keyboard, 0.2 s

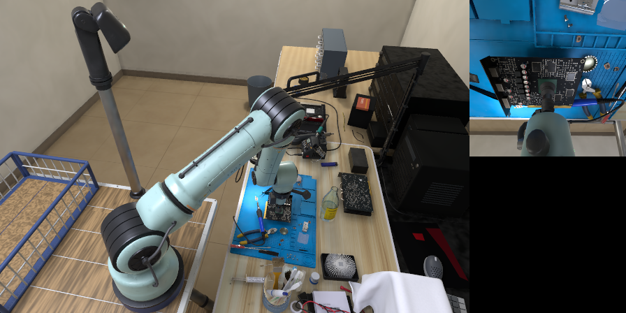R 164 930 749, -1 100 0, 6 0 -100, 0. Camera 971, 0 66 75, 100 1 0

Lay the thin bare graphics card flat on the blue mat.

> d1 f7
